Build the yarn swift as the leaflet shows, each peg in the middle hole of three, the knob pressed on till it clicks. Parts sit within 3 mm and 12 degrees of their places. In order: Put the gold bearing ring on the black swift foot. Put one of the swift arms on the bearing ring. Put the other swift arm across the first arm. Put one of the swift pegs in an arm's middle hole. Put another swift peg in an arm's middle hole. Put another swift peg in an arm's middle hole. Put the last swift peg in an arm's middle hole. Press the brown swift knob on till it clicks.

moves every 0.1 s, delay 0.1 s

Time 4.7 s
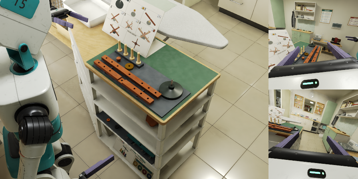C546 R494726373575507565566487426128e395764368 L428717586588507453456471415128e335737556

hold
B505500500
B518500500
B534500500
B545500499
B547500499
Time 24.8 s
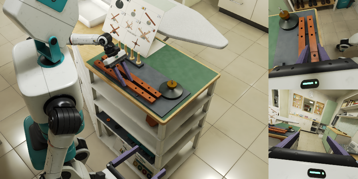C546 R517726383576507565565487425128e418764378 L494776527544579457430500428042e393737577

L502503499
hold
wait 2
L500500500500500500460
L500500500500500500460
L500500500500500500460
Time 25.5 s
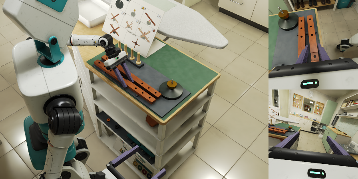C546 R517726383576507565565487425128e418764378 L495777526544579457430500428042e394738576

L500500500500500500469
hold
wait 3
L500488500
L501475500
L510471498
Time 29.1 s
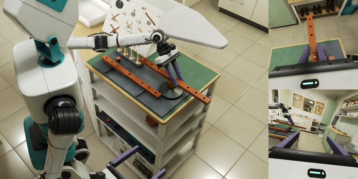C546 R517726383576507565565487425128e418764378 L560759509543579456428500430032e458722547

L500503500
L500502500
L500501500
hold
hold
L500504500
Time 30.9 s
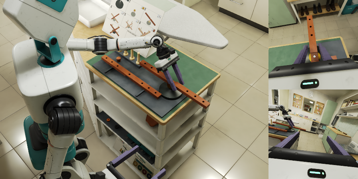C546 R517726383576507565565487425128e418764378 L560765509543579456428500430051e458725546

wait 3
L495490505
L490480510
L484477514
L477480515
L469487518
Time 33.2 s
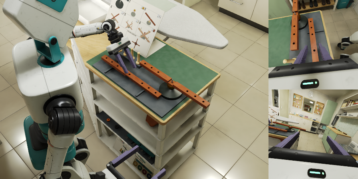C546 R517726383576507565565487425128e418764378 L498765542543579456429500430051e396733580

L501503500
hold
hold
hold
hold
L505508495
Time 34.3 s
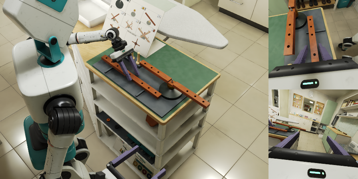C546 R517726383576507565565487425128e418764378 L503775537543579456429500430051e400738576

L502505498
L501503499
L501502499
hold
hold
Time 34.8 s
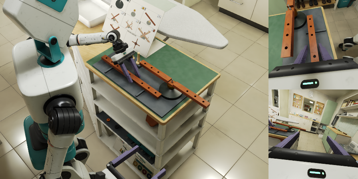C546 R517726383576507565565487425128e418764378 L504777536543579456429500430051e402739575

hold
L500499500500500500460
L500499500500500500460
L500500500500500500460
hold
L500500500500500500462
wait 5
L500487501
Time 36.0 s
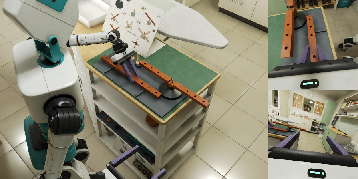C546 R517726383576507565565487425128e418764378 L504777536543579456429500430032e402739575

L501473500500499500500
L503464499500498500500
L505461499500496500500
L510460499500492500500
L516463497500488500500
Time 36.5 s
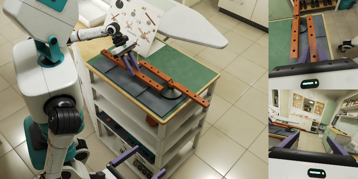C546 R517726383576507565565487425128e418764378 L505763536545579458432500427032e405735577

L521472495500486500500
L524483495500484500500
L525491495499482499500
L525496495500482499500
L524498495500482500500
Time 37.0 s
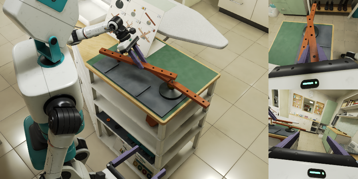C546 R517726383576507565565487425128e418764378 L516750534555579472456500410032e418733575

L524499496500481500500
L524500496500481500500
L524500496500482499500e527504480
L524499496500482499500
L523499496500482500500
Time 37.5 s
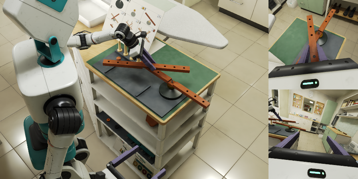C546 R517726383576507565565487425128e418764378 L530749531561579494490500400032e433734567

L523499495500482500500
L523499495500481500500e527490480
L523499495500481500500e527481485
L522499495500482500500e526476487
L521499496500482500500e526474485
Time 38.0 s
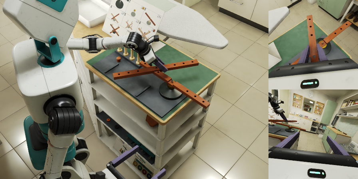C546 R517726383576507565565487425128e418764378 L544749529559579516527500404032e448729556

L522499496500482500500e525473481
L522499495500482500500e525471477
L521499494500483499500e523472474
L518503495500485499500e519477474
L514507496500488500500e514482476
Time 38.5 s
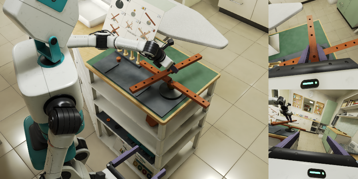C546 R517726383576507565565487425128e418764378 L556749526549579537559500419032e463714543

L509511497499493500500e508489485
L505512498499496499500e503494494
L501510500e501497500
L500506500e501497501
hold
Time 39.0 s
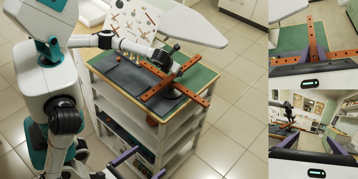C546 R517726383576507565565488425128e418764378 L561755525544579543570500429032e467708536

hold
hold
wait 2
L499504499
L499509499
L500511500
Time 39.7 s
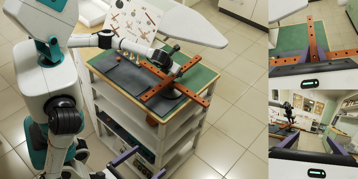C546 R517726383576507565565487425128e418764378 L561756525544579543570500428032e467708536

L500511500
L500511499
L500509500
L500506500
L500503500
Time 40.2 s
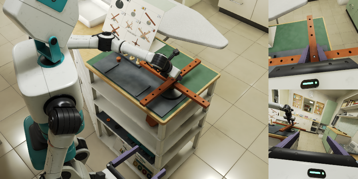C546 R517726383576507565565487425128e418764378 L561762525545579543570500428032e467711536

L500501500
hold
hold
L500503500
L500505500e501498500
L500504500e501495501
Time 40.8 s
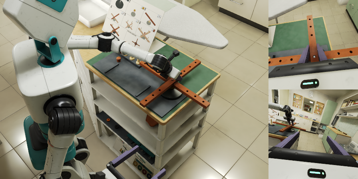C546 R517726383576507565565487425128e418764378 L561763525544579543570500428032e467712536

L499502500e501496501
Le501497500
L500500500
hold
hold
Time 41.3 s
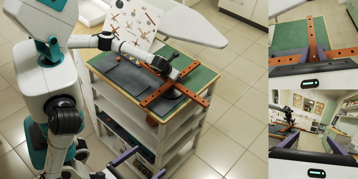C546 R517726383576507565565487425128e418764378 L560765525544579543570500428032e467710536

L500500500500500500519
hold
hold
hold
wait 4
L496490496
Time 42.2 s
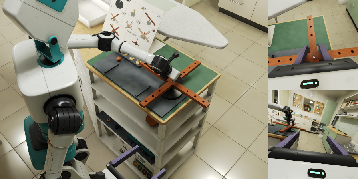C546 R517726383576507565565487425128e418764378 L560765525544579543570500428051e467710536

L492480492
L489475491
L486476492
L481478499501502500500
L475482509501504500500
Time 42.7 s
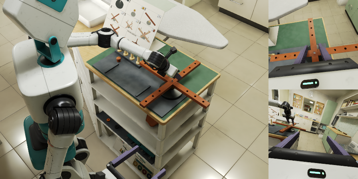C546 R517726383576507565565487425128e418764378 L556755521545579543570499428051e467706539

L471487518501505500500
L468493524501506499500
L467497529501508499500
L466499532501508499483
L465502533501508500500
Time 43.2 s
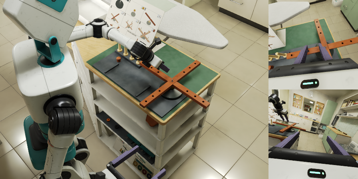C546 R517726383575507565566488425128e418764378 L539748531551577539561499421051e455706560

L465503533501508500500
L465502534501508499500
L465502534501508499500
L465502534501508499500
L466504533501508499500
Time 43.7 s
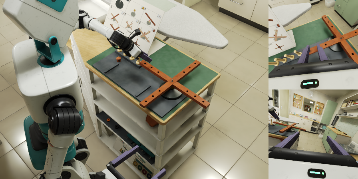C546 R517726383575507565566487426128e418764378 L520749550559574532547500412034e427707582

L468507533501508499500
L472512532501508499500
L482518525500506499500
L493521517500503499500
L500519510
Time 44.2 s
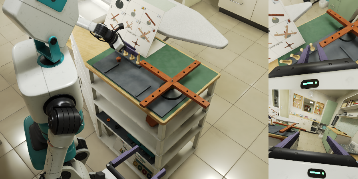C546 R517725383576507565565487425128e418764378 L504754567565572523534500406034e395704589

L503514504500501500500
L503509501
L502505501e503499500
Le501496501
hold
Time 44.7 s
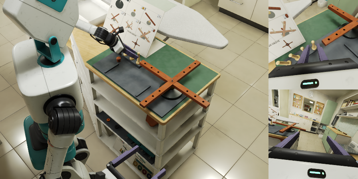C546 R517726383576507565565487425128e418764378 L505761570566572522532500405034e394705589

hold
hold
hold
L506507502
L512513504
L513515504
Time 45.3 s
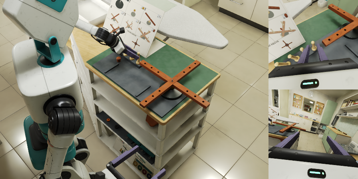C546 R517726383576507565565487425128e418764378 L506763570566572522532500405034e395705589

L511513504
L508509503
L506506502
L504504501
L502503501500500500467
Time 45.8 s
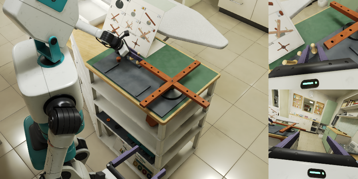C546 R517726383576507565565487425128e418764378 L512768572566572522532500405034e400709589

hold
L500501500
hold
hold
hold
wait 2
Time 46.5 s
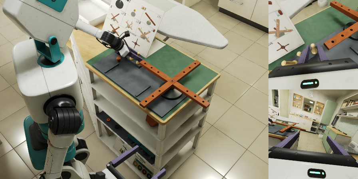C546 R517726383576507565565487425128e418764378 L512769572566572522532500405034e400709588

hold
hold
hold
L500488500
L500476500
L500470499
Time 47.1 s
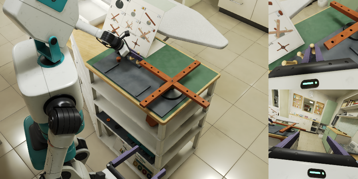C546 R517726383576507565565487425128e418764378 L512767572566572522532500405015e400708589

L502468498
L506467493500501500500
L511468487500503500500
L517473480500505500500
L522478473500506500500e529493496
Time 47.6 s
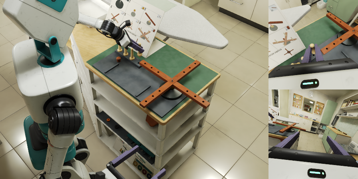C546 R517726383576507565565487425128e418764378 L515748568567572520529500404015e405703589

L527485467500508500500
L530491463500509500500
L532495460500509499500
L533498459500510499500
L533500458500510500500
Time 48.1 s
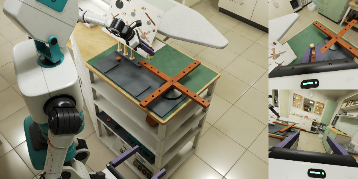C546 R517726383576507565565487425128e418764378 L530742550568572511516500401015e422703585

L533500458500510500500e537500480
L534500458500510499500e534499479
L533500458500510499500e533498477
L533500458500510499500
L533500458500510499500
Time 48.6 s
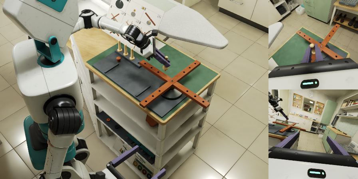C546 R517726383576507565565487425128e418764378 L549742527569572497496500400015e442703573

L533500458499510500500
L533499459500510499500
L532499459500509499500
L531501461500509499500
L527504467500508499500
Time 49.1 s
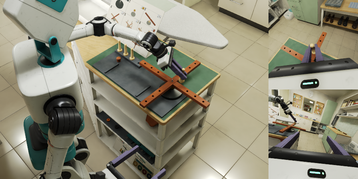C546 R517726383576507565565487425128e418764378 L567742503567572484477500403015e459703555

L520508475500506499500
L512512485
L506513494499501499500
L502509499
L500505501
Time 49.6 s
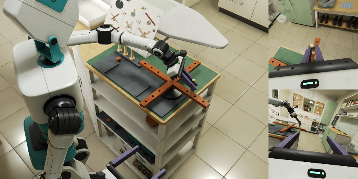C546 R517726383576507565565487425128e418764378 L577747491566572478468500405015e466704541

hold
L500501500
hold
hold
hold
L508500497
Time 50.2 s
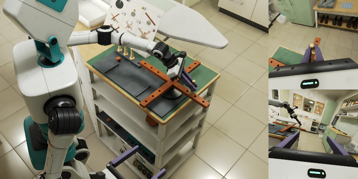C546 R517726383576507565565487425128e418764378 L577749491566572477468500405015e466705541

L514501495
L513500495
L508500498501500500500
L504502499
L501503500500500500500
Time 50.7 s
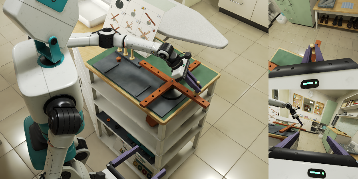C546 R517726383576507565565487425128e418764378 L582749489566572478468500405015e469704534

L500505500
L500506500
L500505499
hold
L500502500
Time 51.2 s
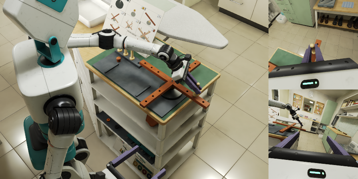C546 R517726383576507565565487425128e418764378 L582751489566572478468500405015e469705533

L499503501
L500504501
L500505500
L500506499
L500506499
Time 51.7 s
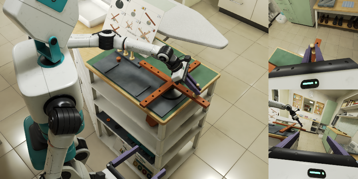C546 R517726383576507565565487425128e418764378 L582754489566572478468500405015e468706533

hold
hold
hold
L500500500500500500524
hold
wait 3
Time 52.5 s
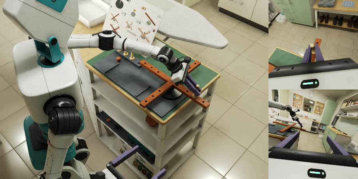C546 R517726383576507565565487425128e418764378 L582755489566572478468500405025e468707533

hold
hold
hold
L494490502
L488480504
L486475506
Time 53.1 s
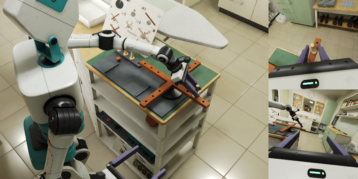C546 R517726383576507565565488425128e418764378 L580752490566572478468500405039e467705537

L485473506
L483474507
L481475510500499500500
L477480516500497501500
L473486522500496501500
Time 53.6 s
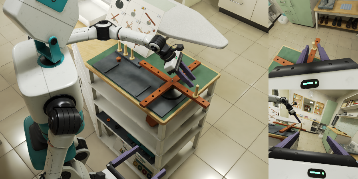C546 R517726383576507565565487425128e418764378 L572739494566571478469500405039e464701547

L470493527499494500500
L468498531499493500494
L467502534500493501500
L466505536500492501500
L465508538500491501500
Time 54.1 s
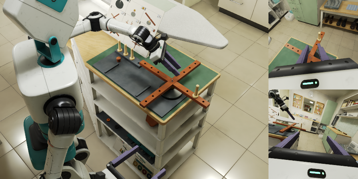C546 R517726383576507565566487425128e418764378 L555735509569571486480500402039e451700565

L465509539500491501500e466501528
L465510539500491501500
L465510539500490501500
L464510539500490501500
L464510539500491501500
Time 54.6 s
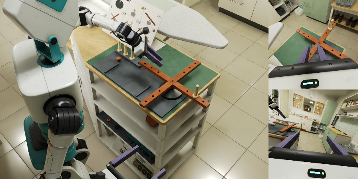C546 R517726383576507565565487425128e418764378 L535739530570571498497500400033e432702580

L465509539500491501500
L465509539500491501500
L464509539500491501500e456495511
L464509538500490500500e456493508
L465509538500490500500
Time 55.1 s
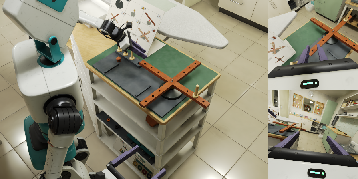C546 R517726383576507565565487425128e418764378 L515744552569572510515500401033e407702589

L465510538500491501500
L467514538500491501500
L471518536500492500500
L481522529500494500500
L492524520501496500500
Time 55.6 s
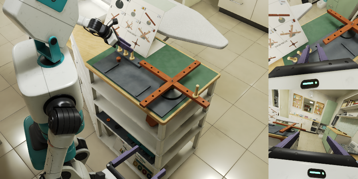C546 R517726383576507565565487425128e418764378 L496751573566572522532499405033e383699589

L500521512
L503515506500499501500
L502509502
L501505501
L501502500
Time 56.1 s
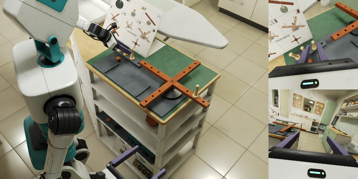C546 R517726383576507565565487425128e418764378 L495761579565572525536500407033e381701589

hold
hold
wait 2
L506507502
L512513504
L513515505
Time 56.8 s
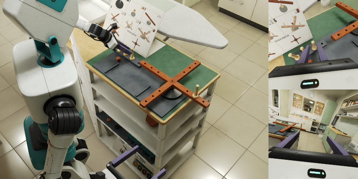C546 R517726383576507565565487425128e418764378 L496762580565572525536500407033e383702589

L511512505
L509508504
L506506502
L504504501
L502503501500500499467
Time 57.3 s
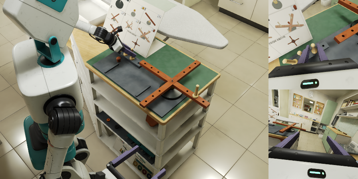C546 R517726383576507565565487425128e418764378 L502768582565572525536500407033e388705589

hold
L500501501
hold
hold
hold
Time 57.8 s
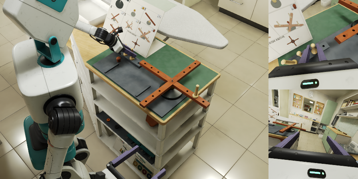C546 R517726383576507565565487425128e418764378 L502769582565572525536500407017e389706589

hold
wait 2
L500488500
L500476500
L503474498e503491501
L508478495500501501500e510494501
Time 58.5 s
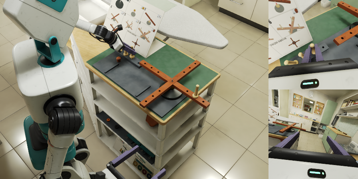C546 R517726383576507565565487425128e418764378 L502764582565572525536500407015e388704589

L521484489500503501500e521500501
L533489483500504500500e533503500
L541492479500505500500e542507497
L545493476500506500500e545507494
L547494475500506499500e546505491
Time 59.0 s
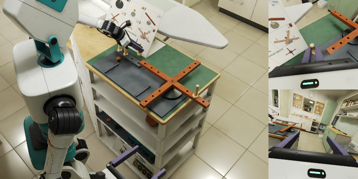C546 R517726383576507565565487425128e418764378 L516756575566572521530500405015e402704589

L548494475500506499500
L548495475500506499500
L548494476500506499500
L547495475500507499500
L548494475501507499500
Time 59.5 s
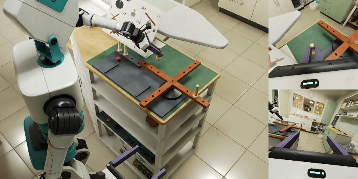C546 R517726383576507565565487425128e418764378 L543753561568572513519500402015e428706582

L548494476501506499500
L546495476500506499500
L541495479500505499500
L533496483500504499500
L525497488500503499500
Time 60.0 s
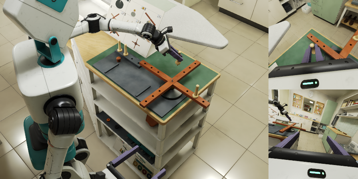C546 R517726383576507565565487425128e418764378 L568750548569572505507500400015e450705566

L517498493500502499500
L510498496
L505499498500501500500
L502500499
hold
